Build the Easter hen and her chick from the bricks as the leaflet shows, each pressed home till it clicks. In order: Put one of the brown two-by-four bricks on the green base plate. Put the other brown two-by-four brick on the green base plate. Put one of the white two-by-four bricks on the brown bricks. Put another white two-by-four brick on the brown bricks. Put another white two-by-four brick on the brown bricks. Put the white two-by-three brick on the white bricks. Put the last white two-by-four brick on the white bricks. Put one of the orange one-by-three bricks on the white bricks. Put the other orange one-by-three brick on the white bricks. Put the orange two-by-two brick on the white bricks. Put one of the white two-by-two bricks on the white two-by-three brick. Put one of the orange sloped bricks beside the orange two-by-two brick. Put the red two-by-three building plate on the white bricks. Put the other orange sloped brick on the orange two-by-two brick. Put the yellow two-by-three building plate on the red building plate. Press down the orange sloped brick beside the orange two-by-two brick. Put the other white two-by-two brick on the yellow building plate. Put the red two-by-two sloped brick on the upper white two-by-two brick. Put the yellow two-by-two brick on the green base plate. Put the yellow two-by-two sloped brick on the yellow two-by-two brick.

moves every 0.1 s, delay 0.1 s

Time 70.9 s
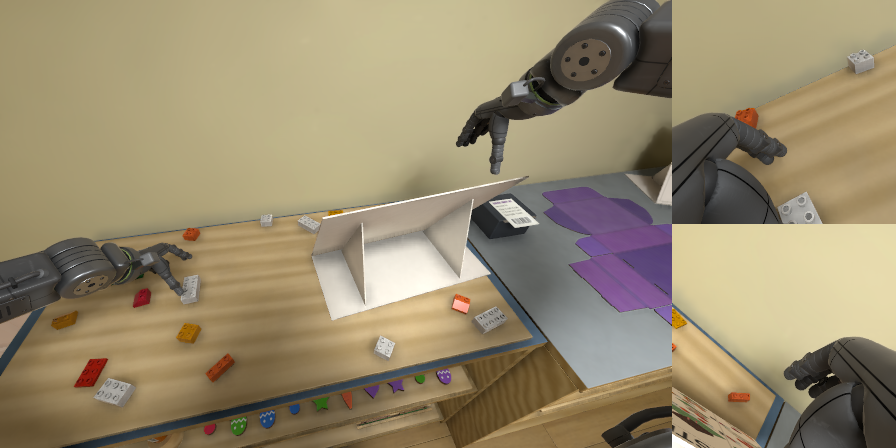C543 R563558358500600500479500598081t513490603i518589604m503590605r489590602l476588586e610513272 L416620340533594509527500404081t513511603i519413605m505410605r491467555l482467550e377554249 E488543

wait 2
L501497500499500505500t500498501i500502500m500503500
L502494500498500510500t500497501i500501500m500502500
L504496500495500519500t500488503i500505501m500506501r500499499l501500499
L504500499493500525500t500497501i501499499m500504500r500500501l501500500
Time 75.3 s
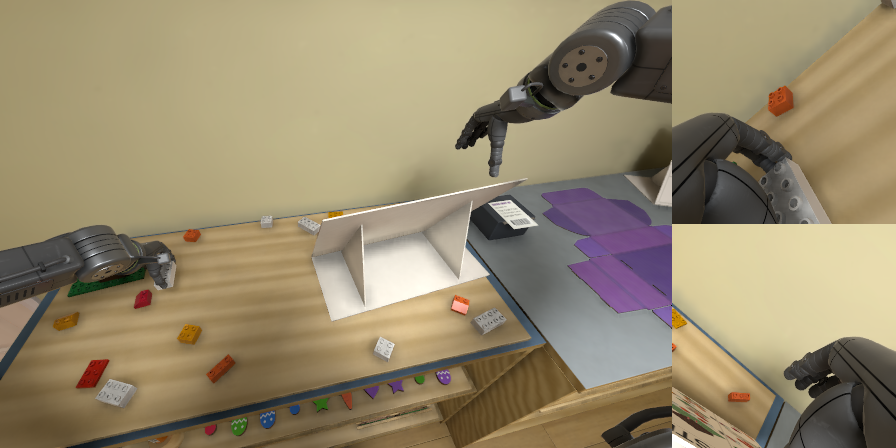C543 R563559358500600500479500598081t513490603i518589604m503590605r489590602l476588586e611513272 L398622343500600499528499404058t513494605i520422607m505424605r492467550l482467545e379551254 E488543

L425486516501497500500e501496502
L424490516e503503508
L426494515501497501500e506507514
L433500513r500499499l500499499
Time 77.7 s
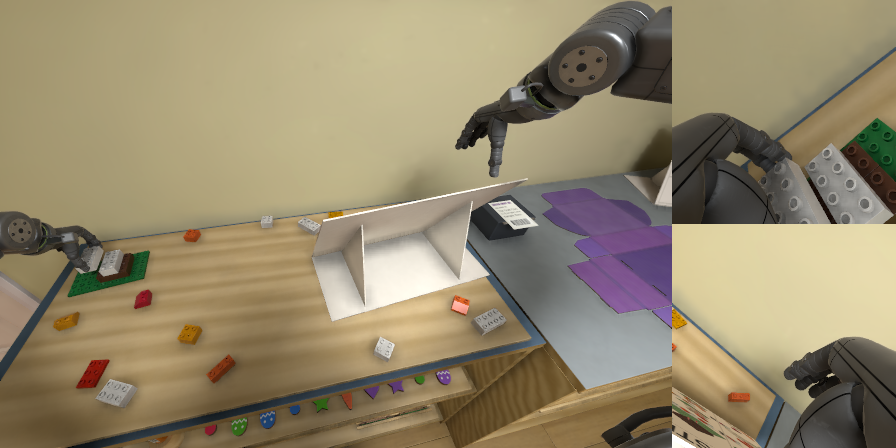C543 R563559358500600500479500598081t513490603i518589604m503590605r489590602l476588586e611513272 L354623352499600500532500405058t513494605i520422607m505423605r491464547l482465543e382557261 E488543

L502513499
L503510499
L503506499
L502504499
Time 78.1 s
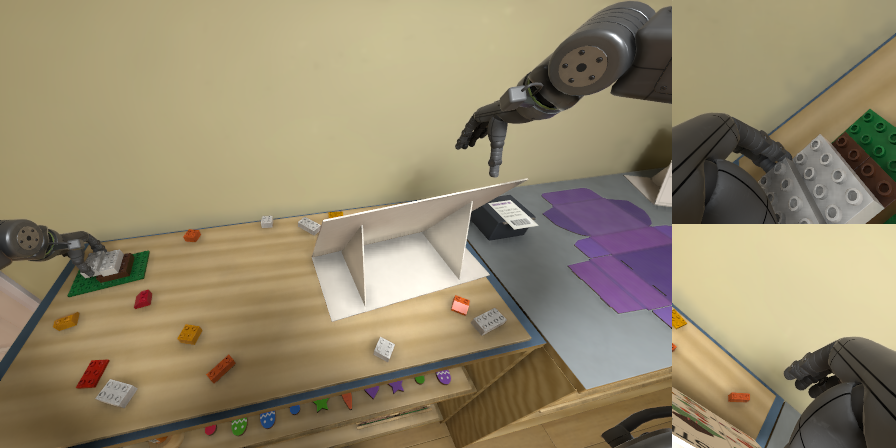C543 R563559358500600500479500598081t513490603i518589604m503590605r489590602l476588586e611513272 L355627352499600500532500405058t513494605i520422607m505424605r491464547l482465543e383559261 E488543

hold
hold
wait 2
L500500500
L500502500499501502500
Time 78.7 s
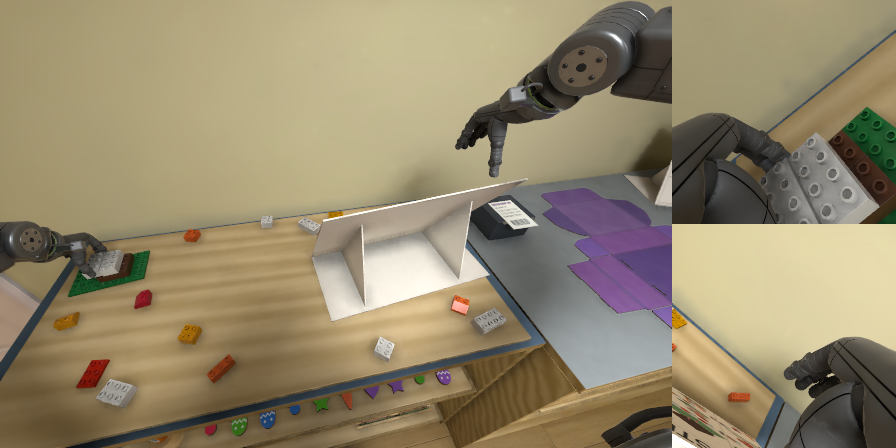C543 R563559358500600500479500598081t513490603i518589604m503590605r489590602l476588586e611513272 L355627352499600500532500405058t513494605i520422607m505424605r491464547l482465543e383560262 E488543

L501503500499501503500
L501505499499500504500
L502507499499500505500
L501509499498500505500
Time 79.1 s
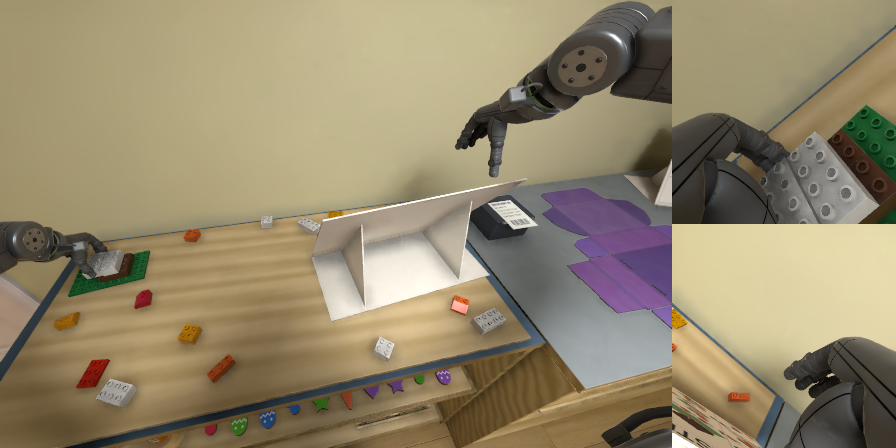C543 R563559358500600500479500598081t513490603i518589604m503590605r489590602l476588586e610513272 L355628352496600499532501405058t513494605i520422607m505424605r491464547l482465543e383559263 E488543

L501510499498500505500
hold
hold
hold
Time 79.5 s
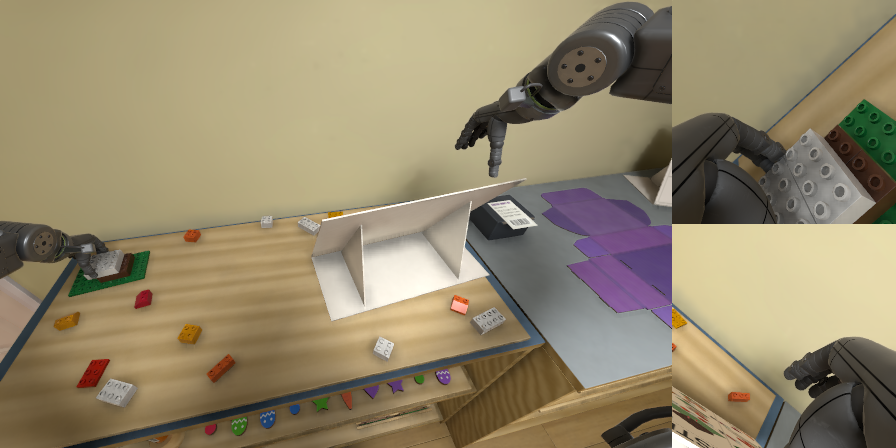C543 R563559358500600500479500598081t513490603i518589604m503590605r489590602l476588586e610513273 L355628352492600498532501405058t512494605i519422607m505424605r491464547l482465543e383559264 E488543

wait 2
L501504499t500485499i500504500m500510499
L501502499500500500500t501500500i500501500m500501500
L501501499t500501500i500499500m500499500
L501499499t500501500i500498500m500499500
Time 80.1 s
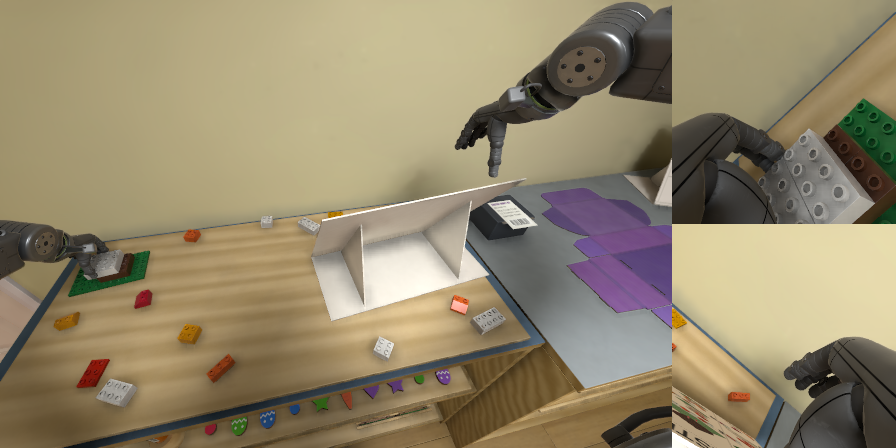C543 R563559358500600500479500598081t513490603i518589604m503590605r489590602l476588586e610513272 L355629352491600498532501405061t512495605i519421607m505423605r491464547l482465543e384559263 E488543

Lt500501500i500498500m500498500
L500495498t500502500m500497500
L501491498t501510500i500496499m500494500r500501503l500501503
L502487499t501509500i500494498
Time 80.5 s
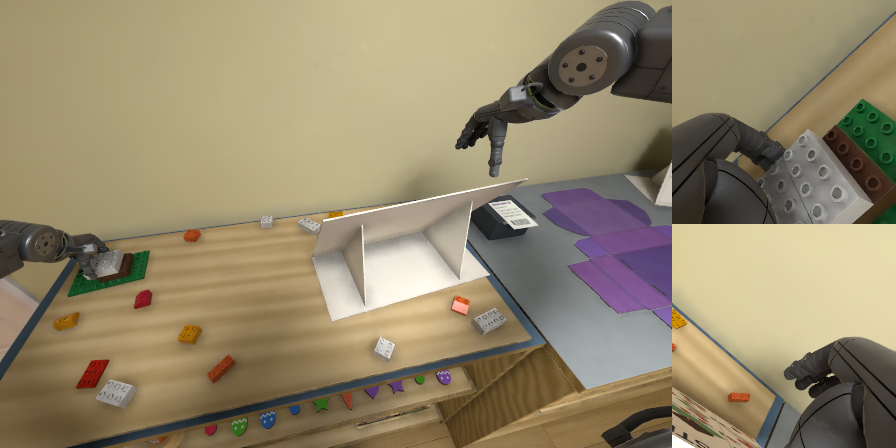C543 R563559358500600500479500598081t513490603i518589604m503590605r489590602l476588586e611513272 L355628352491600498532501405066t512498605i519419607m505420605r491464547l482465543e383558263 E488543

L510482498500502500500i501494498r501502504l501502505e497486496
L521479498500504500500r500501504l500500503
L537479496500507499500i501495499m501500500r500500503l500500503
L551482495500509499500i500497499r500499503
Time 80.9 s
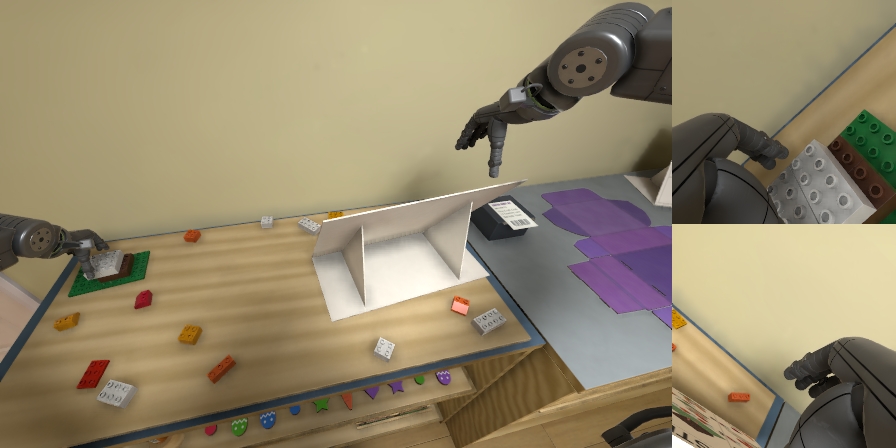C543 R563560358500600500479500598081t513490603i518589604m503590605r489590602l476588586e611513272 L359624352491600498530501404078t513506605i520415606m505416605r492466552l482467548e382554260 E488543

L563486494500511499500i500499500r500500502
L570490494500513499500i500502500l501500501e498486494
L573495494500513499500i500503500
L573499494500513498500r500500501
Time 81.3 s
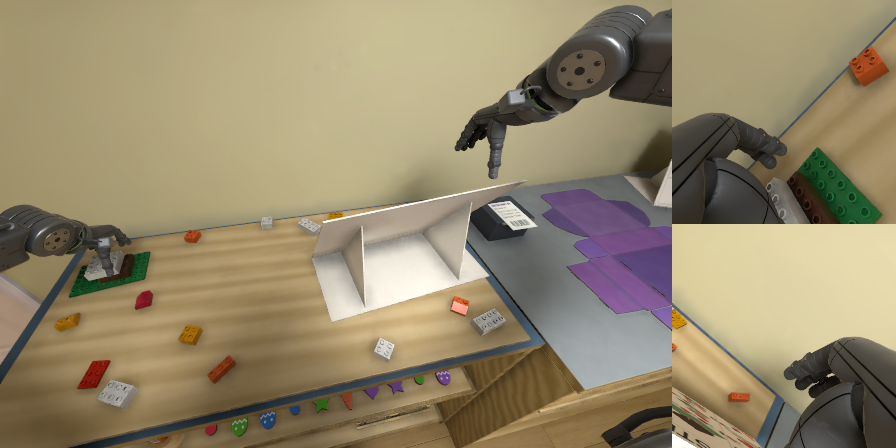C543 R563560358500600500479500598081t513490603i518589604m503590605r489590602l476588586e611514272 L378620351491600499518501402078t513506605i520415606m506416605r492466555l482467549e381550257 E488543

L567504494500512498500l500501501
L556508495500511498500
L541511496500508499500
L526512497500505499500
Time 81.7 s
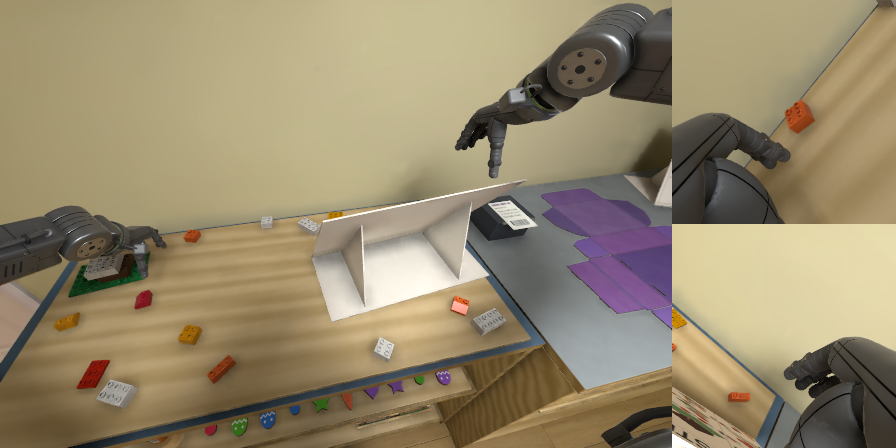C543 R563559358500600500479500598081t513490603i518589604m503590605r489590602l476588586e611513272 L398621349492600500505501400076t513506605i520419607m506416605r492466555l482467550e382550259 E488543

L514509498
hold
hold
hold
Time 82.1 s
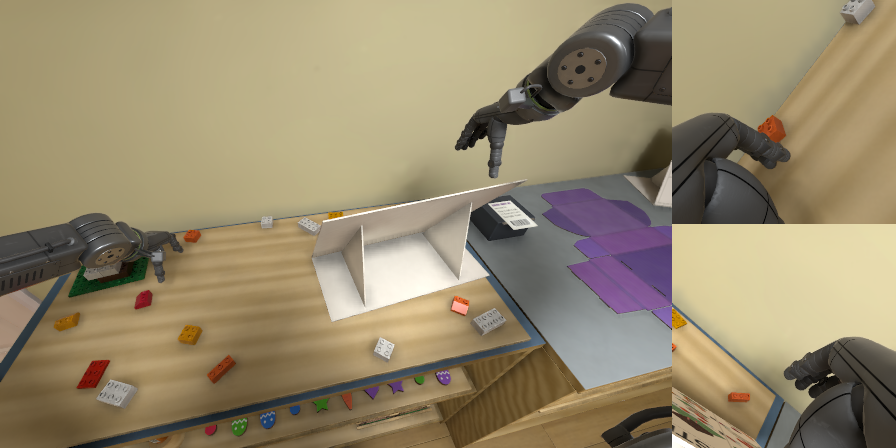C543 R563559358500600500479500598081t513490603i518589604m503590605r489590602l476588586e611513272 L403623349493600500502501400076t513506605i520419607m506416605r492466555l482467550e382551260 E488543

hold
hold
hold
L499500499
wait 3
B500500499
B498498490
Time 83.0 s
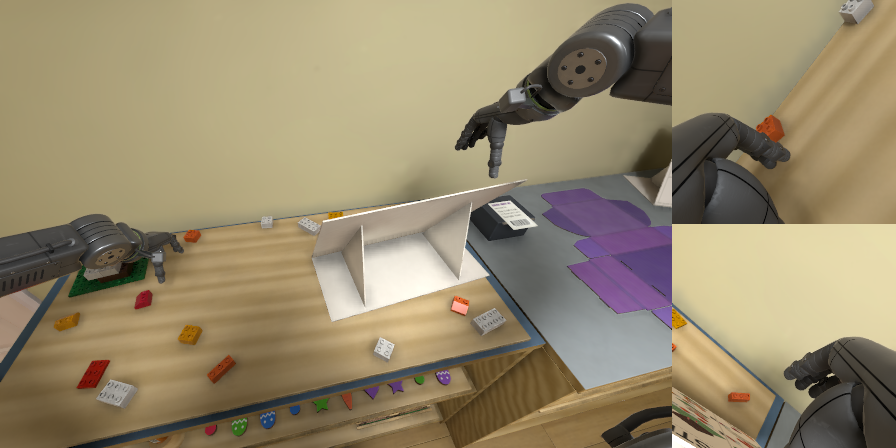C543 R563559358500600500479500598081t513490603i518589604m503590605r489590602l476588586e611513272 L403624349493600500502501400077t513506605i520419607m506416605r492466555l482467550e382551260 E488543

B496496473
B493494454
L503497498 B491492442
B490491439
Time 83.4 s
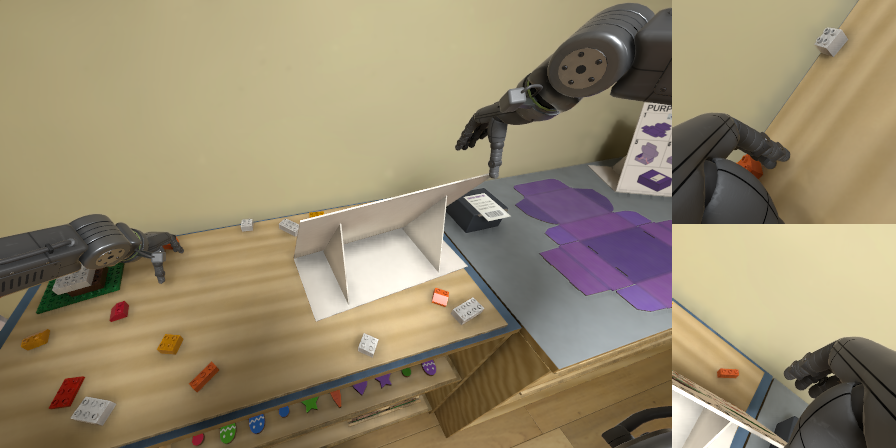C543 R563559357500600500479500598081t513490603i518589604m503590605r489590602l476588586e611513271 L403624349493600500502501400077t513506605i520418607m506416605r492466555l482467550e382551260 E488543

B491492444
B493494456
B496496473
hold
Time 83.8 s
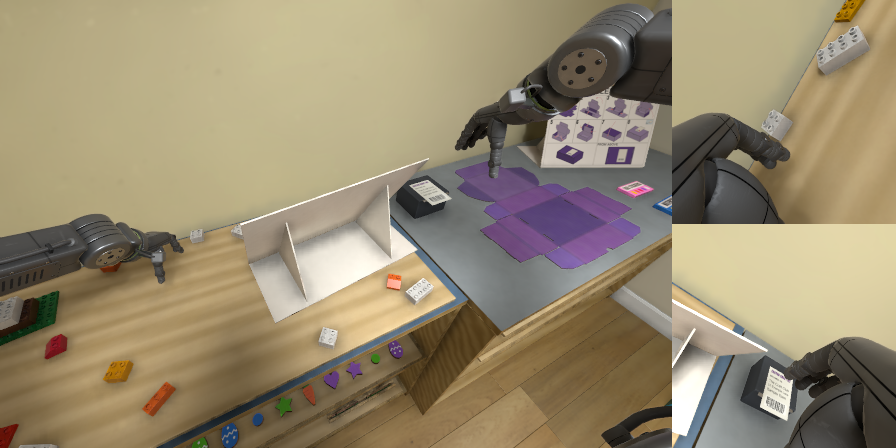C543 R563559358500600500479500598081t513490603i518589604m503590605r489590602l476588586e609514273 L403623349493600500502501400077t513506605i520418607m506416605r492466555l482467550e380551259 E488543

hold
hold
hold
hold
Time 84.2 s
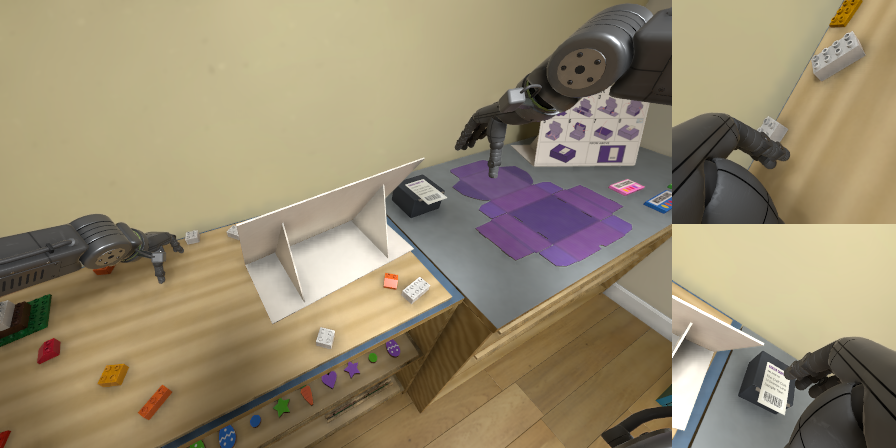C543 R563559358500600500479500598081t513490603i518589604m503590605r489590602l476588586e611513272 L403624349493600500502500400077t513506605i520418606m506416605r492466555l482467550e382551260 E488543

hold
hold
hold
L505496495500501500500i500498499
L513492489500503500500
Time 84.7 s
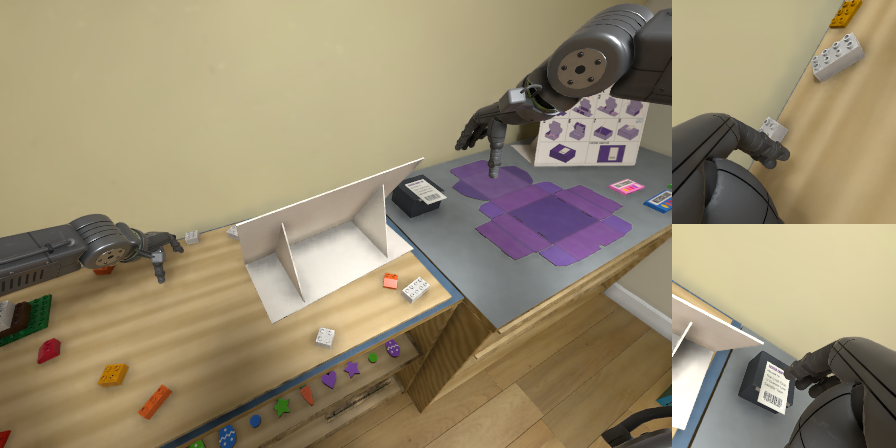C543 R563559358500600500479500598081t513490603i518589604m503590605r489590602l476588586e611513272 L403624349493600500502501400077t513506605i520418606m506416605r492466555l482467550e382551260 E488543

L527491478501506500500
L541493468501509500500
L554496460502512500500
L562497456502515500500
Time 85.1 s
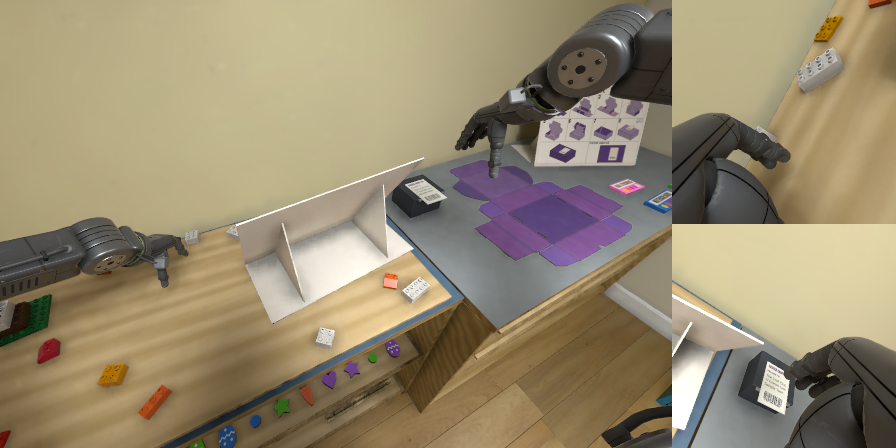C543 R563559358500600500479500598081t513490603i518589604m503590605r489590602l476588586e611513272 L412621342493600502496501400076t513506605i519419607m506416605r492466555l482467550e380550256 E488543

L567499455503517501500e498503496
L570500456503517501500e502501505
L573500459503518501500
L575500462503518500500
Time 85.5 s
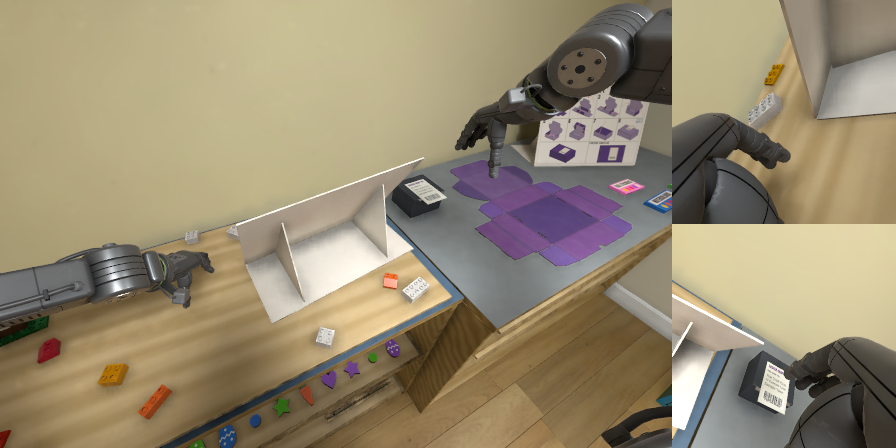C543 R563560358500600500479500598081t513490603i518589604m503590605r489590602l476588586e611513272 L432621329492599506478504402076t513506605i519419607m506416605r492466555l482467550e380551256 E488543

L577499467503519500500
L579498472503519500500e525507540
L580497478503518500500e532507547
L581497484503518499500e540505551
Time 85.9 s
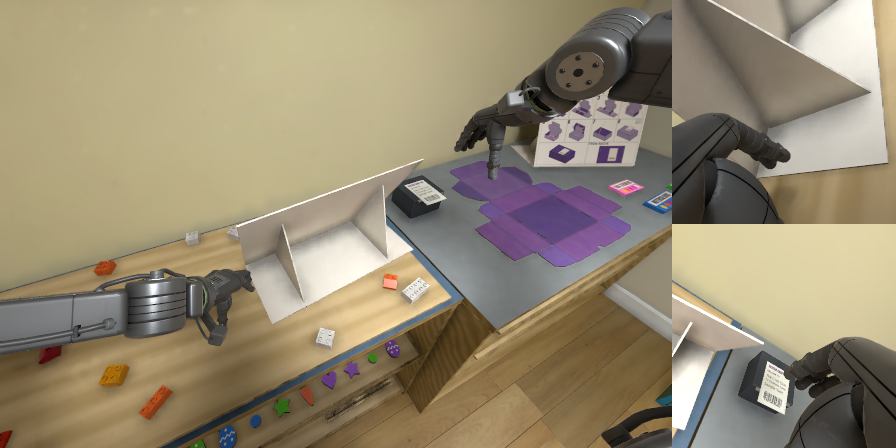C543 R563560358500600500479500598081t513490603i518589604m503590605r489590602l476588586e611514272 L457621320493599511459507409076t513506605i519419607m506416605r492466555l482467550e386554267 E488543

L581497490502517499500e549504553
L581497496501516499500e555503552
L581497503500515499500e559503549
L581497509499515498500e562503543
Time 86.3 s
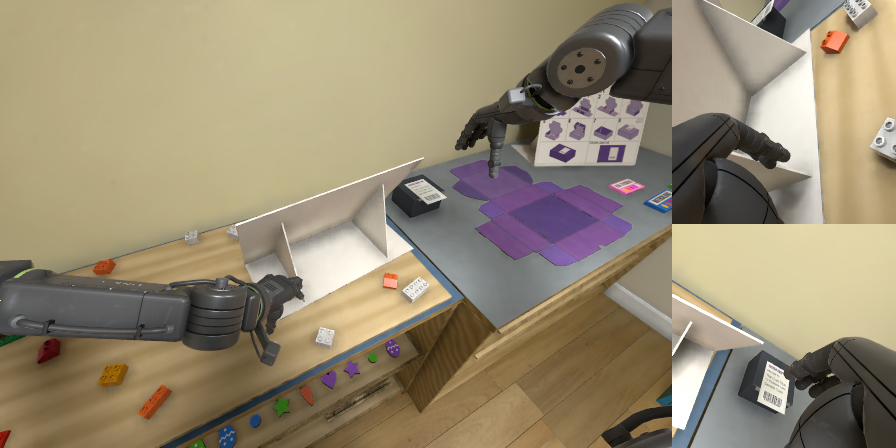C543 R563559358500600500479500598081t513490603i518589604m503590605r489590602l476588586e610513272 L483620317495599514443509418076t513506605i520419607m506416605r492466555l482467550e402555284 E488543

L581498514498514498500e565502538
L579498519497512498500e568499531
L578499524496511499500e569500527
L577499528495510499500e570500521
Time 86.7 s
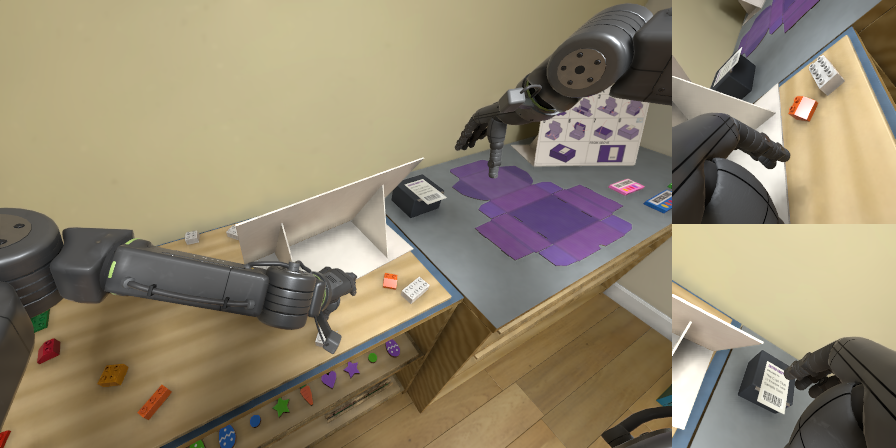C543 R563559358500600500479500598081t513490603i518589604m503590605r489590602l476588586e610513272 L508620322498599512432507427077t513506605i520419607m506416605r492466555l482467550e424554295 E488543

L576500532495509499500e571506515
L573502534495508498500e569523509
L565504534495507498500e564536503
L555505531495505498500e556542497
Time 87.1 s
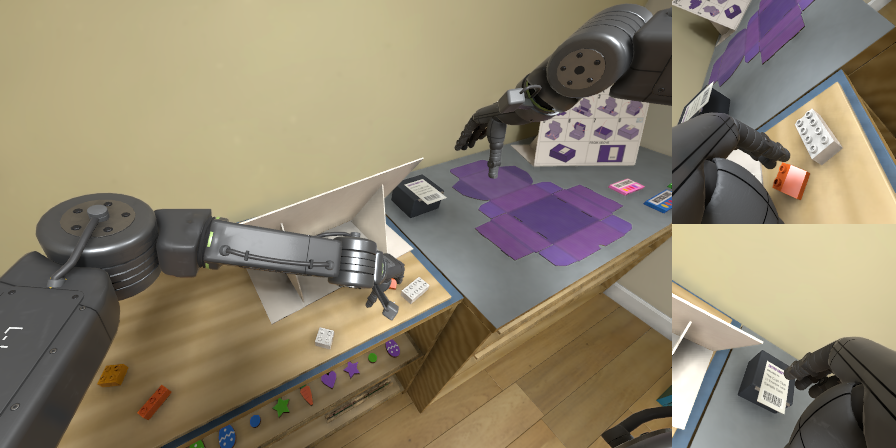C543 R563559358500600500479500598081t513490603i518589604m503590605r489590602l476588586e610513272 L532620332499600506425503434077t513506605i520419607m506416605r492466555l482467550e446559299 E488543

L540507525495503499500e546539493
L526509517497502499500e536532493
L513507510e520522494
hold
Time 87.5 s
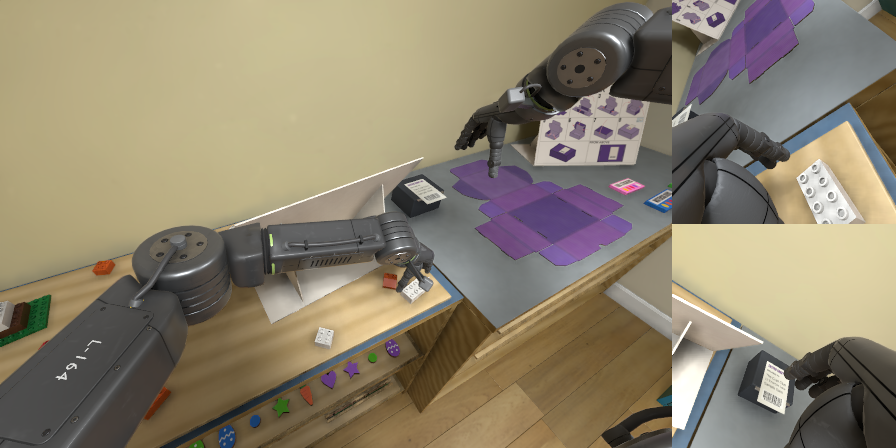C543 R563559358500600500479500598081t513490603i518589604m503590605r489590602l476588586e610513272 L545623339500600500422500437077t513506605i520418607m506416605r492466555l482467550e458570297 E488543

hold
L499500501
L499500500500500500500
hold
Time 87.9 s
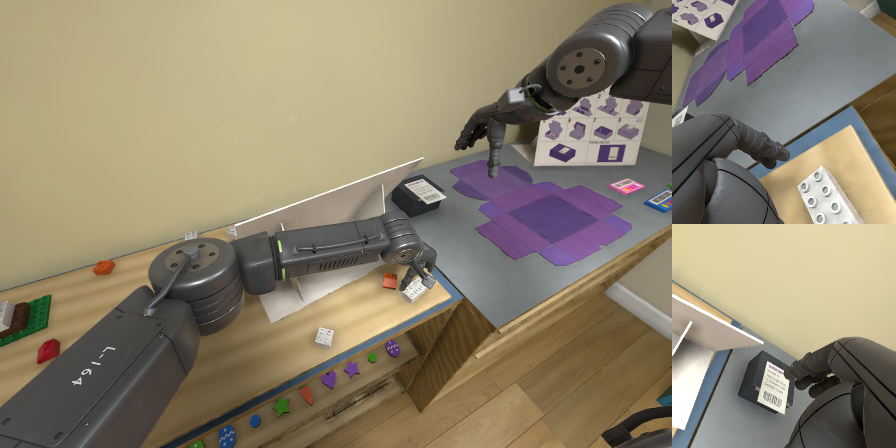C543 R563559358500600500479500598081t513490603i518589604m503590605r489590602l476588586e610513272 L546624340500600500422500437077t513506605i520418607m506416605r492466555l482467550e459571297 E488543

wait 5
Li500498499
hold
hold
L500502500
L501507500e505510497
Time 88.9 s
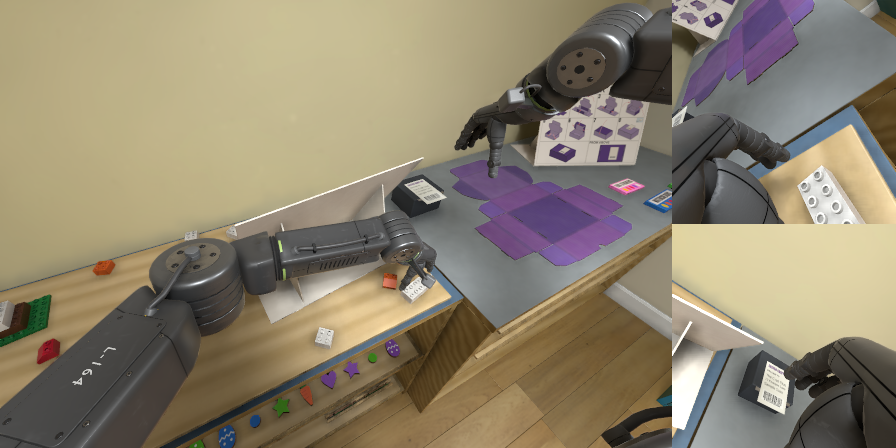C543 R563559358500600500479500598081t513490603i518589604m503590605r489590602l476588586e610513272 L546624341500600500422500437076t513506605i519419607m506416605r492466555l482467550e459571297 E488543

L502514501e506517494
L502519500e508519494
L501521500
L500519499
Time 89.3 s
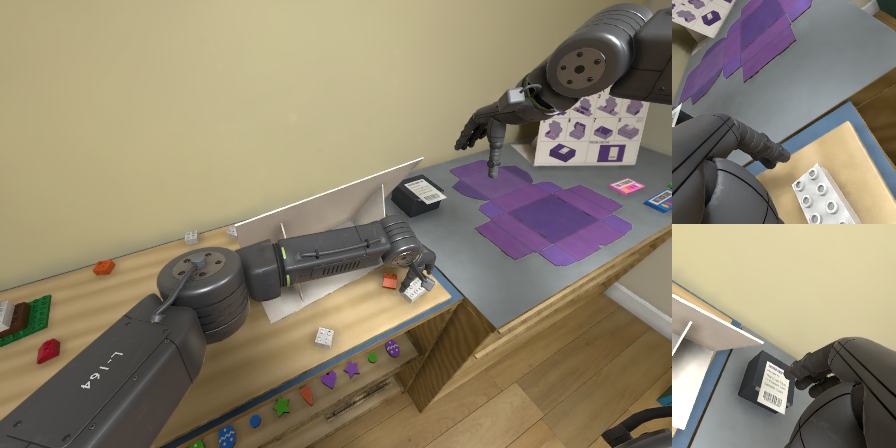C543 R563559358500600500479500598081t513490603i518589604m503590605r489590602l476588586e610513272 L547628341500600500422500437076t513506605i519419607m506416605r492466555l482467550e461576296 E488543

L499515499
L499511499
hold
hold
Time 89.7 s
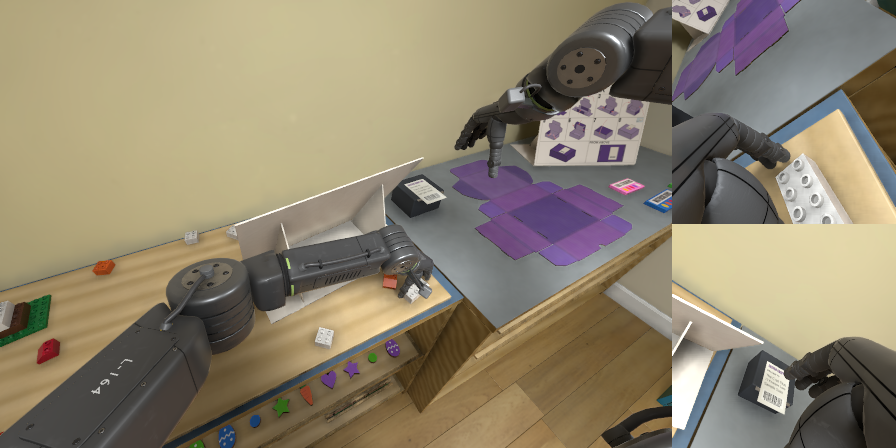C543 R563559358500600500479500598081t513490603i518589604m503590605r489590602l476588586e610513272 L547633341500600500422500437076t513506605i519419607m506416605r492466555l482467550e461578295 E488543

hold
hold
L499501499t500497500m500503500
L499502499t500495500i501498499m500505500
L499502498i501498499m500505500
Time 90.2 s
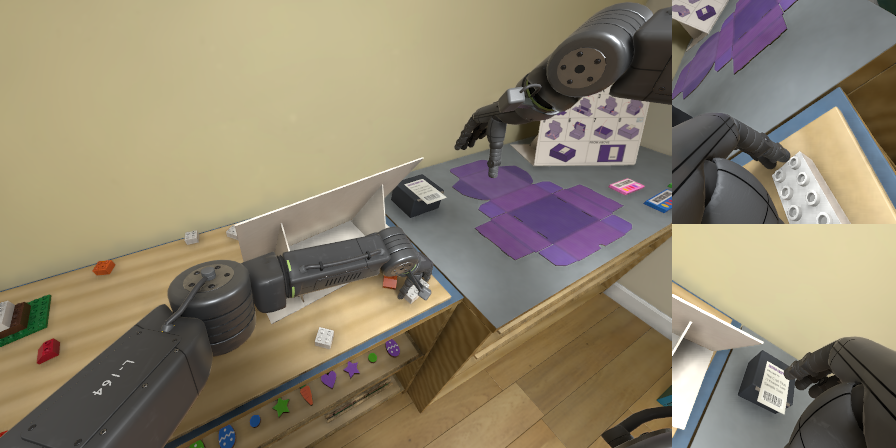C543 R563559358500600500479500598081t513490603i518589604m503590605r489590602l476588586e610513272 L547634341500600500422500437074t513504605i519419607m506417605r492466555l482467550e462579295 E488543

L499501498t500496500i500498499m500505500
Lt500496500i500497498m500505500
Lt500496500i500497498m500505500
Lt500496500i500492498m500505500
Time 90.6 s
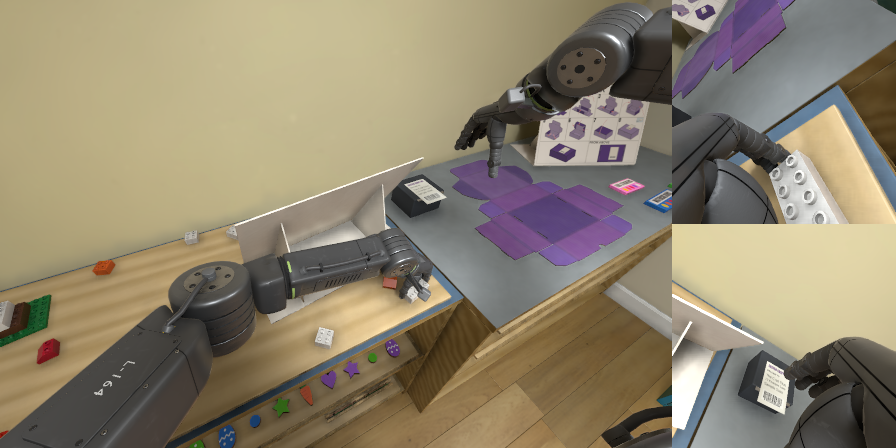C543 R563559358500600500479500598081t513490603i518589604m503590605r489590602l476588586e610513272 L547635341500600500422500437064t513499605i520421607m506424605r492466555l482467550e462579294 E488543

L499498499i500494499m500502500
L499493499t500484500i500502500m500507499r500500498l500499498
L496485498t501472498i500512502m499513498l501500498
L486478496500498500500t501470496i499513502m499516497r500500497l501500498
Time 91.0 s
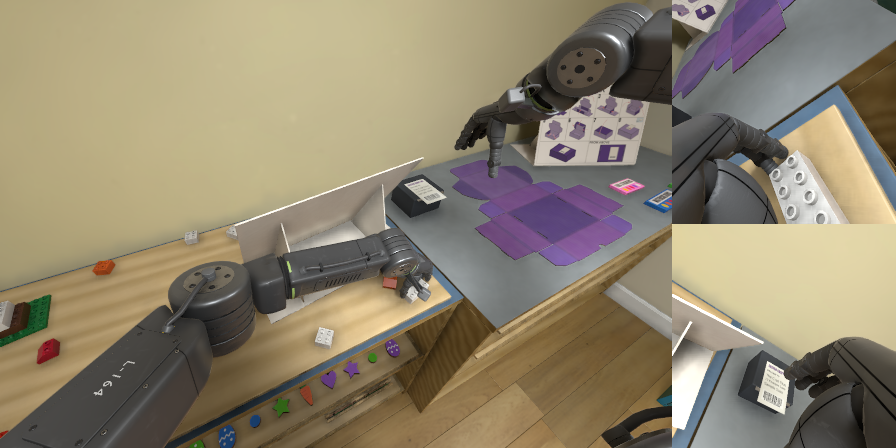C543 R563559358500600500479500598081t513490603i518589604m503590605r489590602l476588586e610513272 L547634341500600500422500437061t513495605i519419607m506424605r492466554l482467549e461578295 E488543

L473472493500495499500t501472495i499510501m500521496l501500498
L456471487500491499500i500510501r500500498
L442472482500487499500t500472495i500510501r500500498l500500498e437488504
L432476477500485500500r500500498l500500498
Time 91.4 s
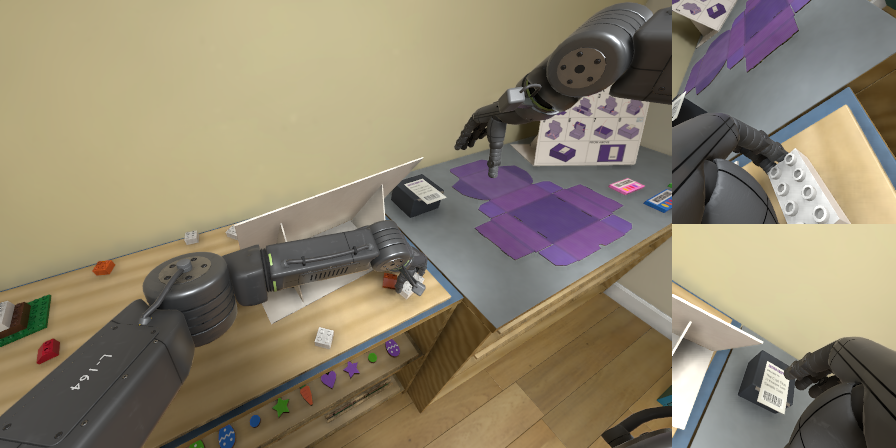C543 R563559358500600500479500598081t513490603i518589604m503590605r489590602l476588586e610513272 L538626339501600500426501433058t514494605i520422607m505424605r492466552l483467547e447575297 E488543

L426480474500484500500
L423484472499483500500r500500498l500499498
L422486471499483500500
L422489470499483500500e430495474
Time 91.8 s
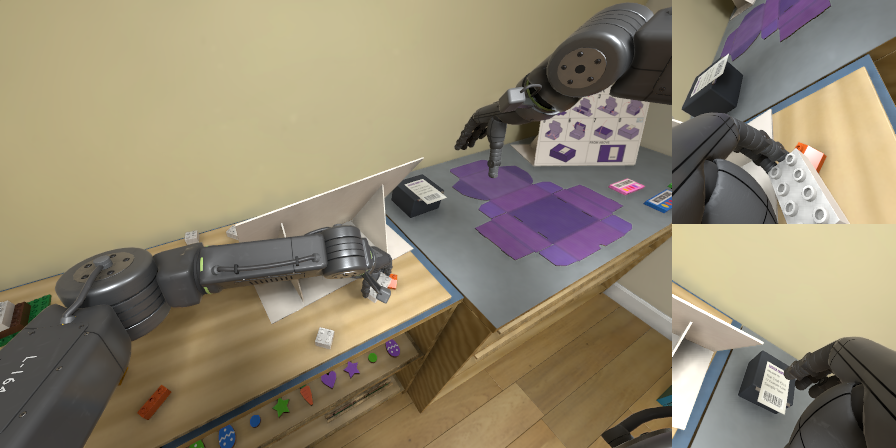C543 R563559358500600500479500598081t513490603i518589604m503590605r489590602l476588586e610513272 L516620331501600501439501421058t513494605i520422607m506424605r492466549l482466545e424574293 E488543

L422491470499483500500r500499498l500499499e433494469
L421492471499483500500e435494463
L421493471499483500500e437494457
L420495472499483500500e439494450
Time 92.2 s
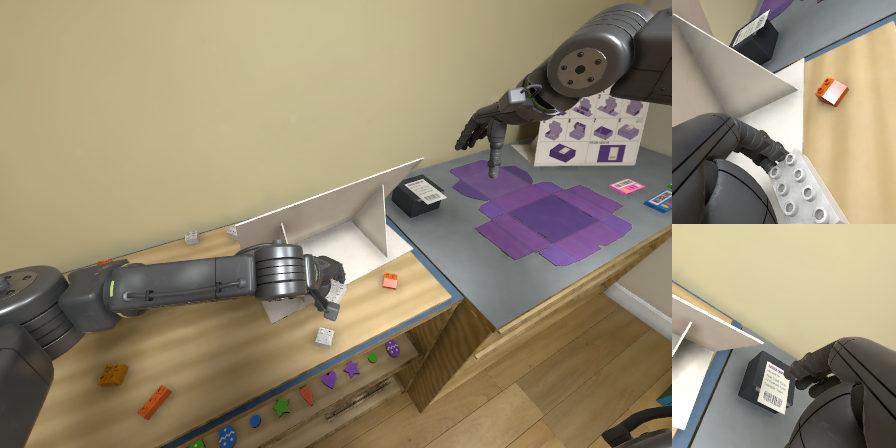C543 R563559358500600500479500598081t513490603i518589604m503590605r489590602l476588586e610513272 L491617323502600501455502411058t513494605i520422607m506424605r492465548l482465543e403572282 E488543

L420496473499482500500e443491445
L420497475499482500500r500499499l500500499e446489439
L420497477499483501500
L419498478499483501500
